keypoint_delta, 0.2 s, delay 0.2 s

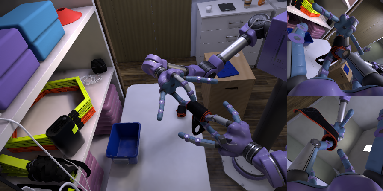R 105 567 522, 54 14 -83, 5 -99 -13, 25, tips 0 -22 179, 146 0 158, 0 22 179, -145 0 159. L 147 608 460, -54 14 83, -7 -99 12, 2, tips 0 8 182, 115 0 177, 5 -14 184, -116 0 177. Camera 1140, -10 69 71, 99 15 0

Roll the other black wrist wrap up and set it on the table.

R515503510476490483524522518t500500500i500500500m500500500r499500499 L500500500500505499499496500t500487493i500500500m495521489
